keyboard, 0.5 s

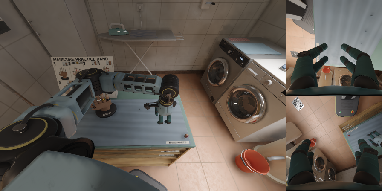R 346 176 53, 0 100 0, -88 0 48, 112, tips 19 -66 131, 19 66 131, -19 66 131, -19 -66 131. L 93 486 273, -1 100 0, -13 0 99, 32, tips 19 24 131, 19 -24 131, -19 -24 131, -19 24 131. Base. Head 29 49. Camera 632, 0 75 66, 100 0 0

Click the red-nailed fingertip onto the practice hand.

R> d1 s1 L> d104 f47 s38 e4
